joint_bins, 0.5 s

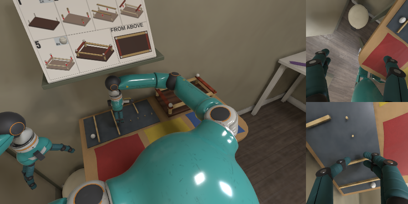R joints 106 35 -61 90 -96 98 100, 506 7 65, 0 3 -100, -91 40 1, 30, tips 0 -24 146, 12 23 147, -12 23 147. L joints 104 114 -55 134 -62 94 -20, 332 329 184, 0 0 -100, 34 -94 1, 126, tips 0 75 145, 12 -74 147, -12 -74 147. Torso joints 379. Base. Camera -74 147 719, 61 -38 -69, -55 -84 -3

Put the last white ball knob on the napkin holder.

151 71 116 63 121 125 111 60 128 128 128 128 128 128 128 128 128 128 128 128 128 128 128 128 255 128 128 128 128 128 128 128 128 128 128 128 128 128
